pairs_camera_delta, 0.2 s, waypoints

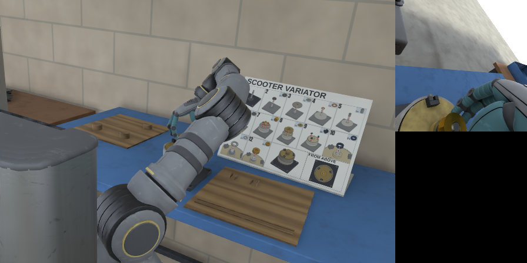R -41 12 969, -8 94 32, -99 -4 -15, 26, tips 13 20 104, 20 58 105, 5 58 104. Base. Camera 456, 9 -94 -32

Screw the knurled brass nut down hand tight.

position x=+0 y=-2 z=-1 rotation rx=-3.1 ry=+34.9 rz=+12.5 grip=-14 thumb thumb_x=+2 thumb_y=+23 thumb_z=-7 index index_x=-2 index_y=-12 index_z=-3 middle middle_x=+0 middle_y=-10 middle_z=-4 | base forward=+0 left=-1 turn_left=+0.0
